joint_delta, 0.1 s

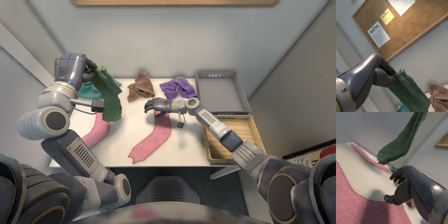R joints 21 32 -64 59 107 -45 -91, 494 89 865, 12 56 -82, 17 80 57, 50, tips 15 14 125, 21 79 126, 4 79 125, -13 80 122, -27 82 110. L joints -24 11 46 140 23 -66 -20, 468 251 1198, 76 1 -65, -65 0 -76, 1, tips 14 -36 125, 20 -52 126, 3 -52 127, -13 -47 122, -28 -49 109. Torso joints 662. Base. Head 0 58. Camera 102 0 1508, 53 0 -85, 0 -100 0

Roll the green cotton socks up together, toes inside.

R500500500499500500499499t500500500m500500500l500500500 L503529494504503514490499t503479492i500513495m501507496r500500500l500500500 B500500500
